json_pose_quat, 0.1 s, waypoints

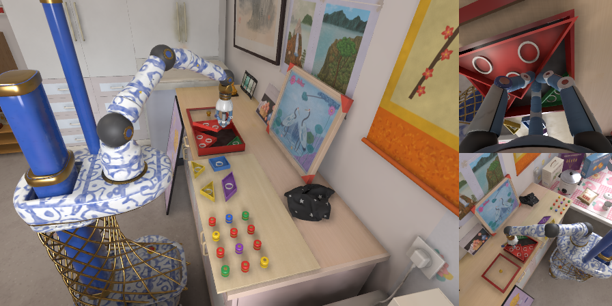R 513 350 77, -3 3 -100, 71 -71 -4, 0, tips 0 -9 146, 6 4 145, -5 5 145. Base. Camera 223 -821 723, 22 79 -56, 97 -25 4
{"arm": {"position": [0.513, 0.350, 0.077], "rotation": [0.020, -0.923, -0.383, 0.007], "gripper": 0.000, "thumb": [0.000, -0.009, 0.146], "index": [0.006, 0.004, 0.145], "middle": [-0.005, 0.005, 0.145]}, "base": [0.000, 0.000, 0.000]}

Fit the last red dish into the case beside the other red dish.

{"arm": {"position": [0.513, 0.351, 0.057], "rotation": [0.033, -0.924, -0.380, 0.011], "gripper": 0.021, "thumb": [0.000, 0.013, 0.132], "index": [-0.018, -0.010, 0.125], "middle": [0.019, -0.011, 0.125]}, "base": [0.001, 0.000, -0.001]}
